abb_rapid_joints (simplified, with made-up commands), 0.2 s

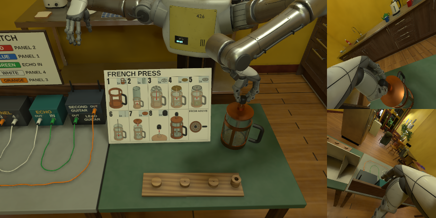R joints -9 89 50 123 -86 94 -150, 383 -413 325, 0 0 -100, 100 0 0, 104, tips 9 -10 133, 25 112 135, 7 113 135, -11 113 131. L joints 116 61 -115 99 -66 105 -7, 502 273 231, 1 0 -100, 58 -82 0, 19, tips 16 -33 133, 26 -67 134, 7 -70 134, -11 -47 60. Torso joints 667. Base. Camera 1242 217 803, -71 -23 -67, -30 95 -2
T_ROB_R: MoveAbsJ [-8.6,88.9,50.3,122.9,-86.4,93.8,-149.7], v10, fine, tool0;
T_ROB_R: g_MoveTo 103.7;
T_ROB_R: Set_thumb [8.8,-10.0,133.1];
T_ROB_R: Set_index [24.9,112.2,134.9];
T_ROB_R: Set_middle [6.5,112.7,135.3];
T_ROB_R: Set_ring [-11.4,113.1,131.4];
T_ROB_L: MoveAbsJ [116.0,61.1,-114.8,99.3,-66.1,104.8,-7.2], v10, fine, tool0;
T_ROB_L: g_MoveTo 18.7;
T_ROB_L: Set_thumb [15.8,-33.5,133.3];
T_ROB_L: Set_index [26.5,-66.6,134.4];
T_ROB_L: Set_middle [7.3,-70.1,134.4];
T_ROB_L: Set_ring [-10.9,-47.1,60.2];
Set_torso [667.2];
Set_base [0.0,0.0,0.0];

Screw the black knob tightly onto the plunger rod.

T_ROB_R: MoveAbsJ [-8.6,88.8,50.5,123.0,-86.4,93.9,-149.6], v10, fine, tool0;
T_ROB_L: MoveAbsJ [114.2,62.3,-117.9,93.1,-52.9,103.8,11.2], v150, fine, tool0;
T_ROB_L: g_MoveTo 3.4;
T_ROB_L: Set_thumb [10.3,-67.0,118.8];
T_ROB_L: Set_index [23.4,-53.1,130.0];
T_ROB_L: Set_middle [6.2,-51.6,125.9];
T_ROB_L: Set_ring [-10.9,-47.2,60.2];
